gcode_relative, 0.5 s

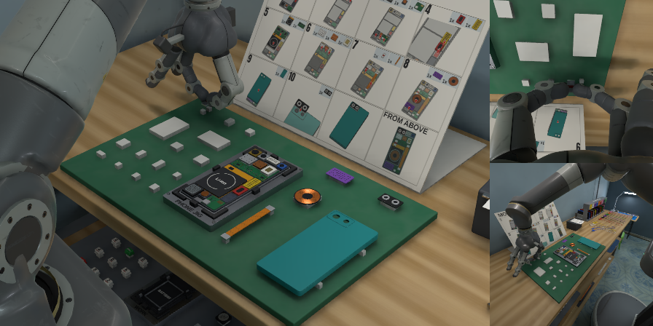R 609 418 48, 0 0 -100, -8 100 0, 5, tips 0 -16 158, 30 118 163, 0 12 160, -30 119 161. Base. Camera -72 -533 692, 52 65 -55, 77 -63 -2

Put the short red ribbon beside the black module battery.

G91 G1 X-44.5 Y-97.3 Z1.5 A0.1 B-0.3 C0.5 S0.8
